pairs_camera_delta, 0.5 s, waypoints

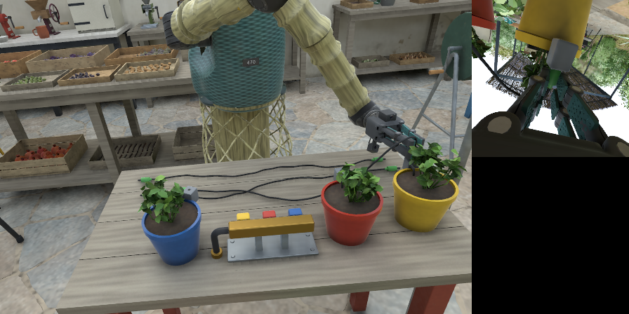R 440 -27 795, 19 49 -85, 98 -17 12, 14. Camera 588, -8 -85 -52

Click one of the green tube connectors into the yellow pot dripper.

position x=+1 y=+0 z=+1 rotation rx=+0.8 ry=-0.3 rz=+0.3 grip=+20
